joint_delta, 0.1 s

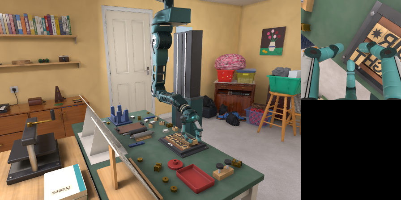R joints -85 -19 114 13 -30 166, 90 353 66, -2 44 -90, 3 -90 -44, 37, tips 0 -26 153, 24 14 152, -24 14 152. Torso joints 792. Base. Camera 695 1041 526, -43 -86 -26, -89 45 -3

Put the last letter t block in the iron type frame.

R499501489499505499485t500500500i496497499m505497499 B500500500
